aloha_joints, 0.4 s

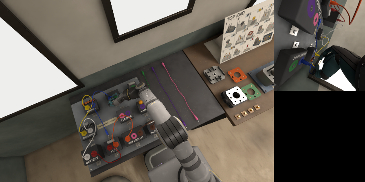R joints -10 53 -11 81 -85 -65 -19, 618 192 96, 75 44 -49, -49 87 2, 10, tips 14 23 90, 15 55 91, 6 37 60. Torso joints 584. Base. Camera 282 130 901, 35 -11 -93, -45 -89 -6
[-0.177, 0.927, -0.193, 1.420, -1.488, -1.136, -0.334, 0.13, 0.014, 0.023, 0.090, 0.015, 0.055, 0.091, 0.006, 0.037, 0.060, 0.584, 0.000, 0.000, 0.000]

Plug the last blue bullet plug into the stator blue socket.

[-0.228, 0.692, -0.201, 1.644, -1.388, -0.984, -0.030, 0.12, 0.014, 0.024, 0.090, 0.015, 0.055, 0.091, 0.006, 0.036, 0.062, 0.584, 0.000, 0.000, 0.000]
